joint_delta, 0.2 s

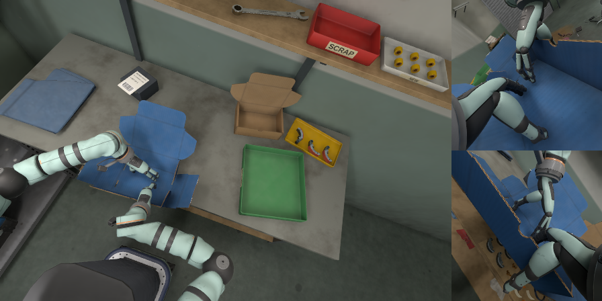R joints 61 35 -71 116 53 -105 109, 447 -31 864, 9 -5 -99, 97 21 8, 81, tips 13 -8 104, 17 87 105, 3 87 105. L joints 64 31 -52 70 115 -78 -28, 528 33 864, -6 -3 -100, -2 100 -3, 81, tips 13 5 103, 18 -89 104, 3 -90 105. Torso joints 250. Base. Camera 329 -245 1757, 43 0 -90, 32 -94 15

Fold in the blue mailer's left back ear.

R511496507466529524471500t500500500i500500500m500500500 L502491492484497495498499t500500500i501500500m500495500 T499
